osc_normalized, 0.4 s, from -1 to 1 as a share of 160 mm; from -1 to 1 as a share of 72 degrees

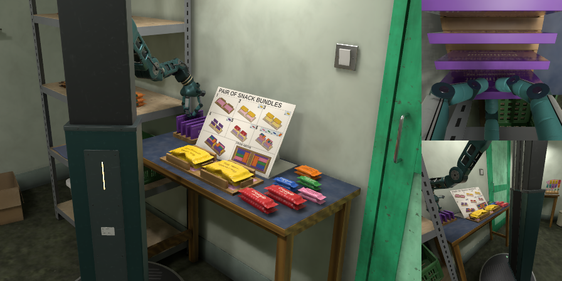R 552 -242 102, 0 0 -100, -23 97 0, 15, tips 0 -15 151, 13 7 151, -15 9 152. Base. Camera -1532 -385 730, 94 2 -34, 2 -100 1

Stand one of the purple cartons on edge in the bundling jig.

[0.001, 0.005, 0.055, 0.000, 0.000, 0.000, 0.99, 0.000, 0.000, 0.000, -0.008, -0.007, -0.004, 0.000, 0.000, 0.000, 0.000, 0.000, 0.000]
